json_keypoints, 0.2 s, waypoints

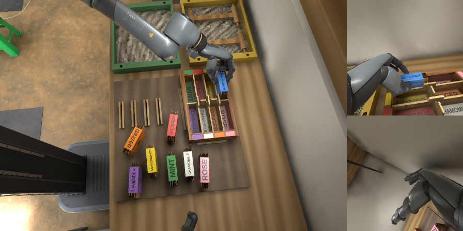R 531 -241 335, 75 66 1, 64 -72 -26, 96, tips 17 -13 122, 29 106 124, 6 107 125, -18 107 121. L 667 188 90, 16 -49 -86, -98 -20 -6, 11, tips 17 -27 123, 25 -66 125, 6 -44 67, -13 -41 60. Camera 471 -152 722, 3 34 -94, 99 -10 0
{"right": {"points": [440.6, -320.9, 334.8, 493.4, -199.5, 350.4, 567.7, -283.4, 320.4], "thumb": [16.8, -12.7, 121.9], "index": [29.1, 105.9, 123.5], "middle": [5.6, 107.0, 124.6], "ring": [-18.0, 106.8, 121.1]}, "left": {"points": [648.0, 247.4, 192.7, 651.4, 185.1, 89.0, 681.9, 191.3, 91.0], "thumb": [16.9, -27.2, 123.2], "index": [25.2, -65.9, 124.9], "middle": [5.6, -43.7, 66.8], "ring": [-13.4, -41.5, 59.6]}}

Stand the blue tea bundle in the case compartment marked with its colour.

{"right": {"points": [440.3, -320.7, 335.0, 493.1, -199.3, 350.6, 567.4, -283.2, 320.7]}, "left": {"points": [647.7, 248.4, 191.1, 648.9, 185.7, 87.3, 683.8, 192.7, 89.6], "thumb": [17.1, -24.7, 123.3], "index": [25.3, -70.0, 125.0], "middle": [5.6, -43.7, 66.9], "ring": [-13.5, -41.4, 59.0]}}
